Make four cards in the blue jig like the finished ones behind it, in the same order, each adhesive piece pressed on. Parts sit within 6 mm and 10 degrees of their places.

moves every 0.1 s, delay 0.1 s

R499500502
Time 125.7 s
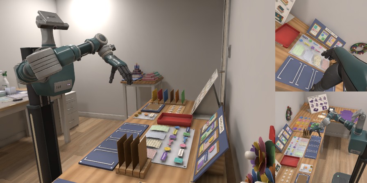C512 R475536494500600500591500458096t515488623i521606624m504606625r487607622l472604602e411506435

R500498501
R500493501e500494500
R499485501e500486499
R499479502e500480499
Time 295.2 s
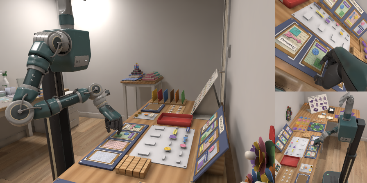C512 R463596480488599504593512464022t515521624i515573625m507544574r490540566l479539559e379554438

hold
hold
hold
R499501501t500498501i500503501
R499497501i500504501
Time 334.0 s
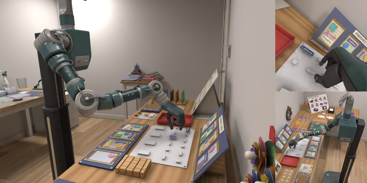C512 R546593481500600499594499466015t515525624i515568625m506543574r490540566l478539560e445549459

R537500521499500497500
R527500515
R513500507
R503500502
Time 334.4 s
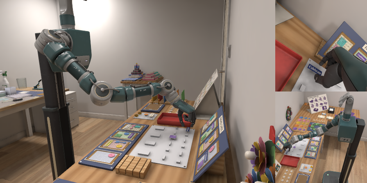C512 R558593488502600498594497466015t515525624i515568625m506543574r490540566l478539560e455543468

hold
R499499501
R500500501
R500505501
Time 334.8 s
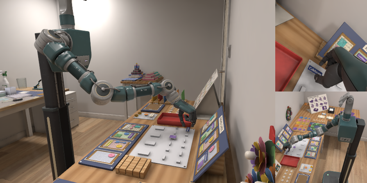C512 R559594488503600498594497466015t515525624i515568625m506543574r490540566l478539560e455543468

R499510501
R498512501499501500500
R499511501t500502500i500497500
R499507501t500508500i500492500
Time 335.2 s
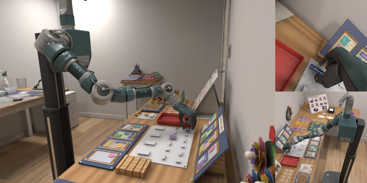C512 R559598488503600498594496465015t515526624i515568625m506543574r490540566l478539560e455544470

R499503501t500507500
Rt501505499i501495499m500501499r500500499l501500499
Rt500499500i500498500m500501500r501500500l501500500
Rt501500500i500498500
Rt501505499i501494498m500500499r500500499l500500499
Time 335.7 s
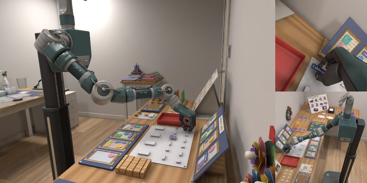C512 R559599488503600498593496465007t515531624i515561626m506544574r491540566l479539559e455544470

Rt501508498i502491497m500500497r499500497l500500497
Rl501500497
Rt500508498m500500497r500500497l501501497
Ri500494498m500500497r500500497
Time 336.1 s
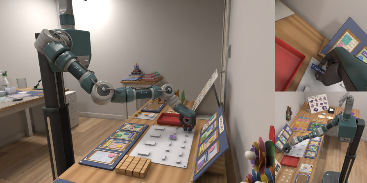C512 R559599488503600498594496465004t515532624i517559625m506544571r490540563l479539556e455544470

Rm500500497l500500498
Rt501508498m500500497r500500497l500500498
hold
Rm500500497r500501497l500501498
R499498501
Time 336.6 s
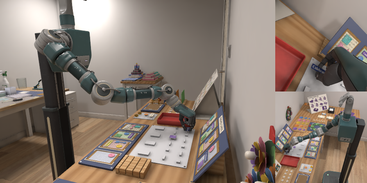C512 R559599488503600498594496465004t515532624i516559625m506544567r490540559l479540553e455544470

R499495500m500500497l500501498
R496487499m500500497r500501499
R490481496e494502485
R476486489500500499500
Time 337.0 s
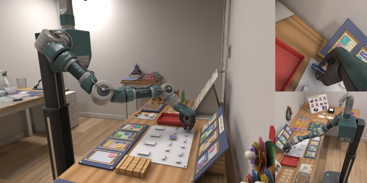C512 R558595487503600498594496465004t515532624i516559625m507544564r490541557l478541551e454545467

R462494482t502507498m500501499r499501499l500501500
R454499477
R452500476500500499500
R452500477
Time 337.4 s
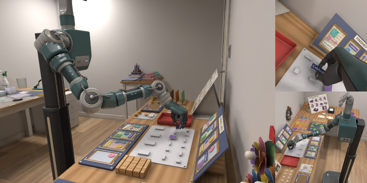C512 R539593477505600498593495465005t516532624i516559625m507545562r490542556l478542551e437552453

R452500477499500500500
R453500477499499500500e456502470
R453500477500500499500e455498470
R453500477500500499500
